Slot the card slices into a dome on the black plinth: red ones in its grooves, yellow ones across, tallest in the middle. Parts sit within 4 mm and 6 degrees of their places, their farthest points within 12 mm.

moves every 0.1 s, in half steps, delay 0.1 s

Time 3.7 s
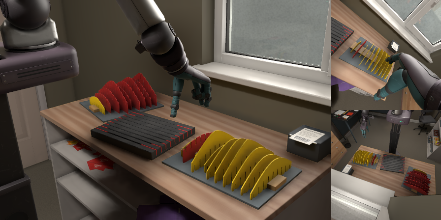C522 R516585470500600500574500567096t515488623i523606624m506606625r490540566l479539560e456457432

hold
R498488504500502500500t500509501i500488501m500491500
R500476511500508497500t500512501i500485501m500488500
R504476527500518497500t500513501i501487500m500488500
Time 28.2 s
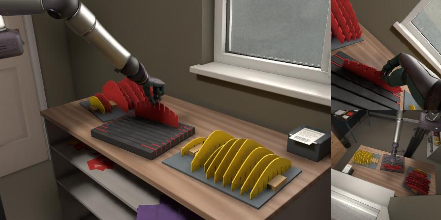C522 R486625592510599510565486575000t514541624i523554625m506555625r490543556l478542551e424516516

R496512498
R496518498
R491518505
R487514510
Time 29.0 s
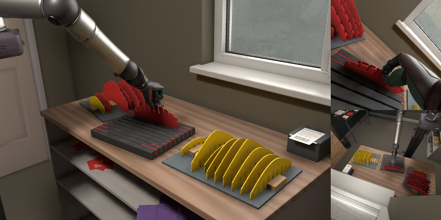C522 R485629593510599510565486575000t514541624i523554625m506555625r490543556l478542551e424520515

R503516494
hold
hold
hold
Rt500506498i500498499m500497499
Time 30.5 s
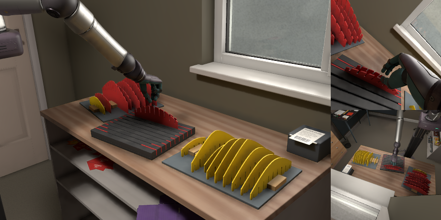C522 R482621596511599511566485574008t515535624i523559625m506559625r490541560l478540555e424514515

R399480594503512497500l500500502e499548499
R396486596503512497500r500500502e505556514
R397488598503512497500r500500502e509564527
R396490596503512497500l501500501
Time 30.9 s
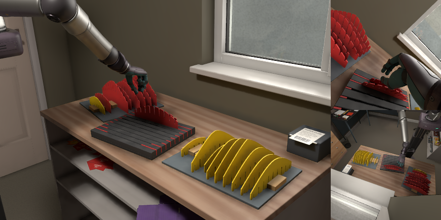C522 R466617611513598512570483569008t515535624i523559625m506559625r490541564l478540558e424519515

R396488596504512496500r500499501
R396488596504512496500e517566567
R394488598504512496500e516568581
R396490596503512497500e515568594
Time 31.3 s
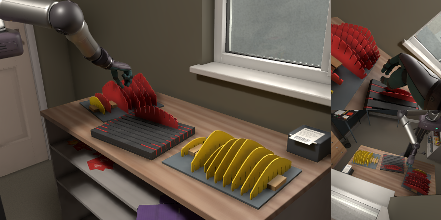C522 R449615628515598513575480563008t515535624i523559625m506559625r490540566l479539559e426530523

R396490596503512497500e511566608
R396492596502512496500
R399498594502512496500e509536640
R410518583502510496500e503524637
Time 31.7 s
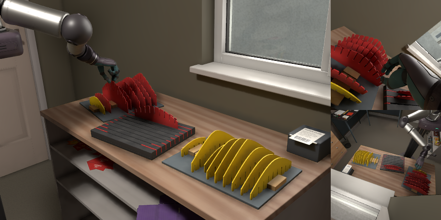C522 R432614644518598513579478558008t515535624i523559625m506559625r490540566l479539559e429541539

R428536566503510497500e499508627
R454546541e495508590
R475544521e493510554
R491530505e494512520
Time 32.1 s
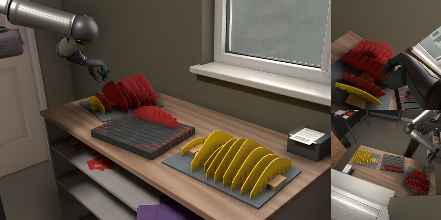C522 R419618657520597513581476553008t515535624i523559625m506559625r490540566l479539559e429544561

hold
hold
hold
hold
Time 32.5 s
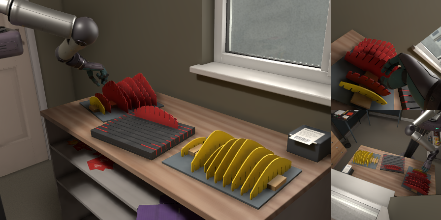C522 R418622658520597513582476552008t515535624i523559625m506559625r490540566l479539559e428545563

hold
hold
R502500496
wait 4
R499508499
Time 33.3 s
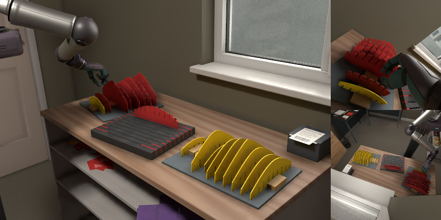C522 R418622657520597513582476552008t515535624i523559625m506559625r490540566l479539559e428545563

R497520497
R496536498e497504517
R496548498e498498527
R496554498
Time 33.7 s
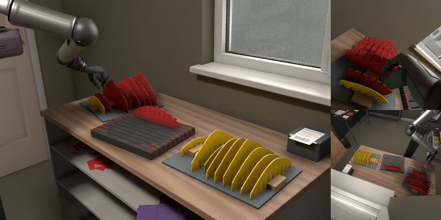C522 R418626657520597513582476552008t515535624i523559625m506559625r490540566l479539559e428546564

R499554499
R497546497e492512518
R499536499t500504500i500497500m500496500e495504518
R499522499
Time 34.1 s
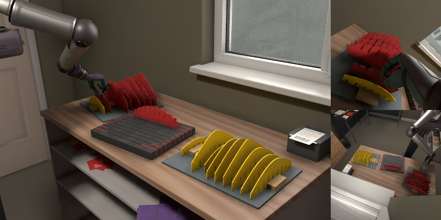C522 R418635657520597513582476552008t515535624i523559625m506559625r490540566l479539559e427547568

Ri500497500m500496500
Rt500504500i500496500m500496500
R500500497t500499500m500498500
Rm500501500
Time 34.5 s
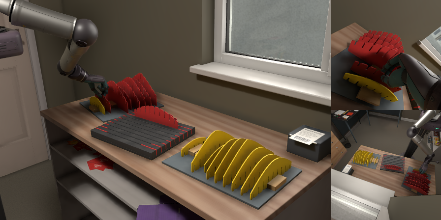C522 R418637657520597513582476552001t515539624i524555625m506554625r490540566l479539559e426547570

Rt501505498i500499499m500498498
Rt501512497i499498499m500495498r500500497l500500498
Rt501515495i499496498m499493497
R499492499i499495498r500500497l501500497
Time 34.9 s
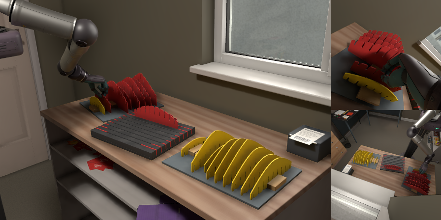C522 R418637657520597513582476552000t515540624i523555625m507554625r490540564l479540558e426547570

R499478499i499494498m499492497r500500497
R500454494500498500500l501501498
R505428487r500500497l500500498e520454478
R512414466499496501500m500493496l500500498e525440457
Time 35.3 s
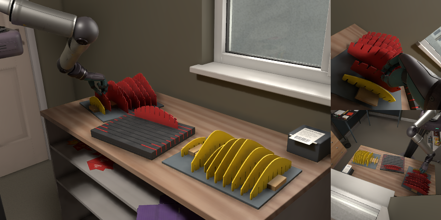C522 R418633657520597513581476553000t515541624i524554625m506554625r490540561l479540555e427545569

R523414437499494501500r500501497l500500498e529426426
R534430408497492503500e527418397
R541448386497492503500r500501498l500501498e517420382
R544464378497490503500e506424370
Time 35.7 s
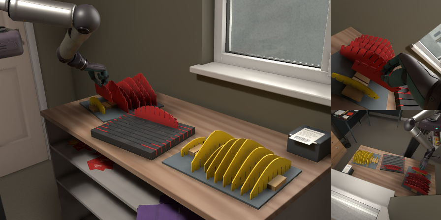C522 R422620646519597513580477556000t515540624i524554625m507553625r490541558l478540553e432534559

R546476374497490503500r500501498e495426367
R546484374497488503500e484426367
R547490373497490503500e474430373
R547492373497488503500r500502499l500501499e464428377
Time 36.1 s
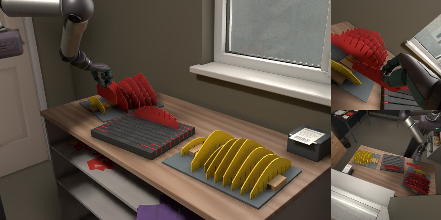C522 R430616626517598513576479561000t515540624i524554625m507553625r490542556l478541552e432521537

R546494371497490503500e454436381
R544492372498488504500e444436383
R544492372498490504500e436444389
R546492374497488503500e431448395
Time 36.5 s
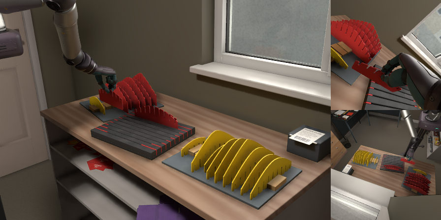C522 R438615604514598512573481566000t515540624i524554625m507553625r490543556l478542551e425510516

R547492373497490503500e425458400
R546494374497488503500e422470409
R547498373496490504500e416482409
R546506374496490504500e416502414
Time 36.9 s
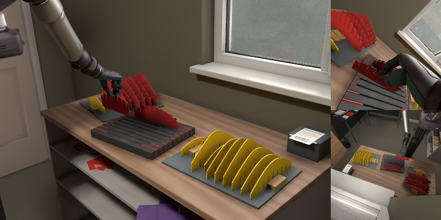C522 R446614583512599512568483571000t515540624i524554625m507553625r490543556l478542551e412503499

R544516375497490503500e416524420
R541534386497490503500
R534554405499492501500
R524562433499494501500
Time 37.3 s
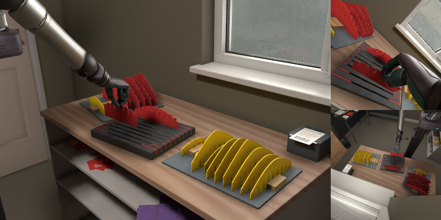C522 R454617562509599510564486575000t515540624i524554625m507553625r490543556l478542551e399505485

R512558464
R503540486
R500522497
hold
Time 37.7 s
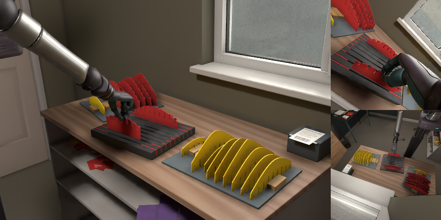C522 R456626556509599511563486576000t515540624i524554625m507553625r490543556l478542551e393517481

hold
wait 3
R497498503
R496498504
hold
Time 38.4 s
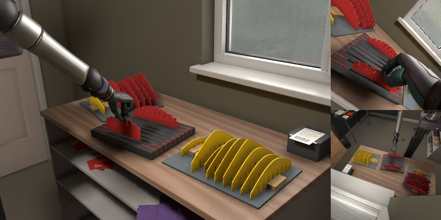C522 R456627556509599510563487576000t515540624i524554625m507553625r490543556l478542551e393518481

hold
hold
R499504501503498500500
R500508500504496499500
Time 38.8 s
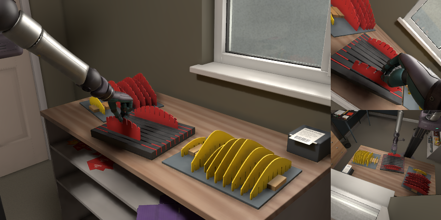C522 R456627556509599510563487576000t515540624i524554625m507553625r490543556l478542551e393518481

R499514499504496499500
R499516499504496499500
hold
hold
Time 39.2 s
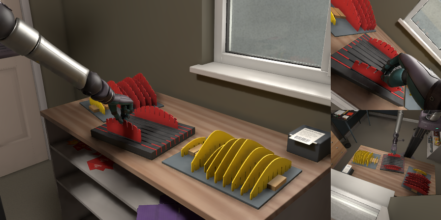C522 R456629556509599513561484578000t515540624i524554625m507553625r490543556l478542551e391523480

hold
hold
R497502500501500499500
R497506500
R497514500
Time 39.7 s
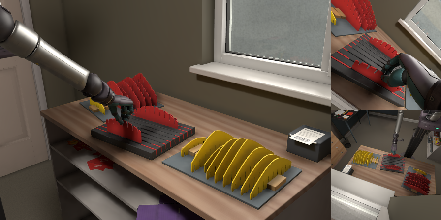C522 R456630556509599514561484578000t515540624i524554625m507553625r490543556l478542551e390525479

R497518500501500499500
R491518505
R488516508
R488516508
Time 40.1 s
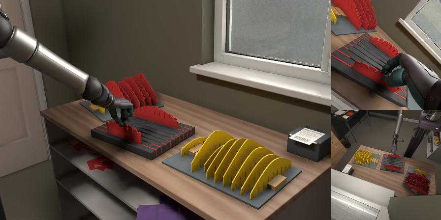C522 R456632556510598515561483577000t515541624i524554625m507553625r490543556l478542551e388529479

R493518507
R499522501
R501524499
R501518499
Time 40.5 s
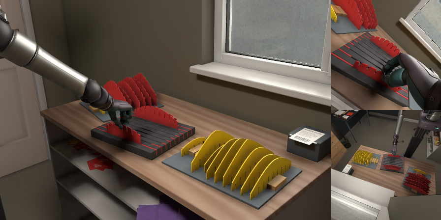C522 R455635556510598515561482577000t515541624i524554625m507553625r490543556l478542551e387531479

hold
Rt500511496
hold
hold
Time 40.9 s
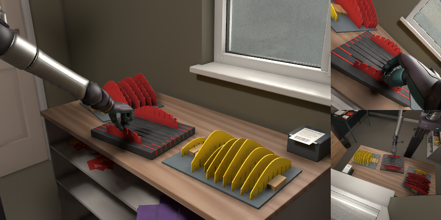C522 R455636556510598515561482578000t515540624i523554625m506554625r490543556l478542551e387533480

R500504500t500506498i499497499m499497499
R500502500t500501500i500500501m500499500
Rt500498500i500502500m500502500
R500498500t500496500i500503500m500503500
R500484500t500497500
R498466504i500502500m500502500
R498440518t500499500m500502500r500499502l500499501
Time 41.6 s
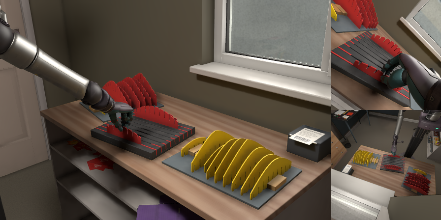C522 R456635556510598515561482578005t515537624i524557626m506557625r490543556l478542551e387533480

R495424538500502497500t500498500i500501500r500498506l501498505
R491424575502506496500r500498504l501498504
R487438606504510496500i500501500r500498507l501499506
R484456628504510496500
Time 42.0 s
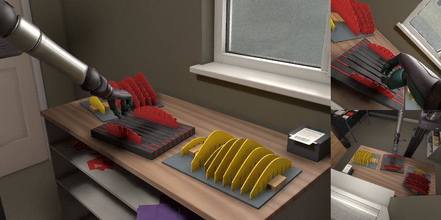C522 R455624563511598515562481576008t515535624i524558625m506558625r490541560l479540555e392521480

R485468638504510496500r500499505l500499504
R482476641504510493500l500500502
R484478642504512493500l500500501
R482480641504512493500e582512598
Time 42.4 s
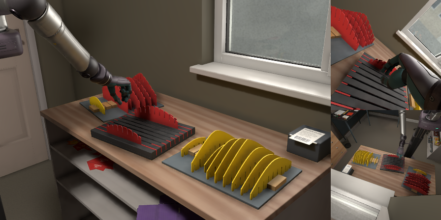C522 R453618586515597517566477572008t515535624i524559625m506558625r490540566l479539559e408513493

R484480642504512493500
R482480641506512494500
R482480641506512494500
R482480641503512494500e556524620
